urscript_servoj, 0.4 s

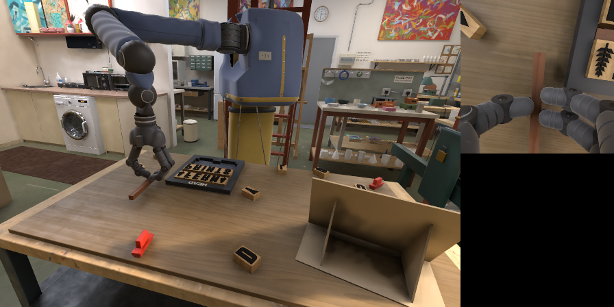R joints 98 74 -115 103 -72 -2 51, 633 -611 925, 0 0 -100, 40 92 0, 6, tips 0 -16 159, 15 13 160, -15 13 160. Torso joints 807. Base. Camera 1318 -522 1266, -90 23 -36, 24 97 3
servoj([1.7061, 1.2931, -2.0141, 1.7908, -1.2570, -0.0406, 0.8923])
rq_move(244)
set_thumb([0.000, -0.016, 0.159])
set_index([0.015, 0.013, 0.160])
set_middle([-0.015, 0.013, 0.160])
set_torso([0.807])
set_base([0.000, 0.000, 0.0000])

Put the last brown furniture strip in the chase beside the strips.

servoj([1.7987, 1.2934, -2.0665, 1.9675, -1.2970, -0.0519, 0.5697])
rq_move(255)
set_thumb([0.000, -0.009, 0.155])
set_index([0.015, 0.007, 0.158])
set_middle([-0.015, 0.007, 0.158])
set_torso([0.805])
set_base([0.000, 0.000, 0.0001])
